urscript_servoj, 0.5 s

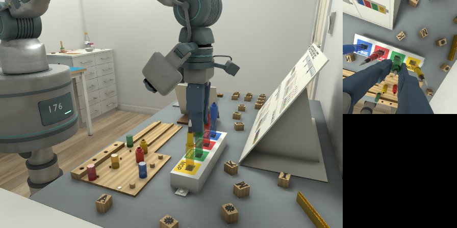R joints 9 60 61 -1 59 169, 740 -115 116, 0 -1 -100, 4 -100 1, 20. Torso joints 250. Base. Camera 915 -613 336, -40 85 -34, 91 42 -2
servoj([0.1566, 1.0478, 1.0576, -0.0118, 1.0299, 2.9481])
rq_move(199)
set_torso([0.250])
set_base([0.000, 0.000, 0.0000])

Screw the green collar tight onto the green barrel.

servoj([0.1575, 1.0495, 1.0530, -0.0114, 1.0339, 2.9557])
rq_move(157)
set_base([0.000, 0.000, 0.0001])
